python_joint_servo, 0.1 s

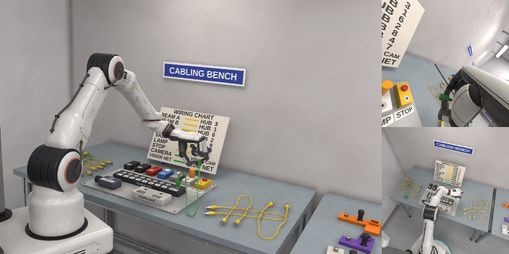R joints -27 37 92 -93 68 89, 752 121 150, 19 -35 -92, 76 -53 36, 1, tips 24 51 155, 25 82 157, 9 64 89, -14 61 79, -31 60 72. Torso joints 573. Base. Camera -343 -965 671, 67 71 -22, 73 -68 6
arm.servo_j([-0.466, 0.646, 1.600, -1.620, 1.179, 1.558])
arm.gripper.move(0.001)
arm.move_thumb(0.024, 0.051, 0.155)
arm.move_index(0.025, 0.082, 0.157)
arm.move_middle(0.009, 0.064, 0.089)
arm.move_ring(-0.014, 0.061, 0.079)
arm.move_little(-0.031, 0.060, 0.072)
torso.move(0.573)
base.move(0.000, 0.000, 0.000)

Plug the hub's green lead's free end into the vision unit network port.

arm.servo_j([-0.524, 0.576, 1.706, -1.677, 1.207, 1.373])
arm.gripper.move(0.000)
arm.move_thumb(0.028, 0.073, 0.143)
arm.move_index(0.031, 0.060, 0.143)
arm.move_middle(0.009, 0.065, 0.089)
arm.move_ring(-0.015, 0.062, 0.079)
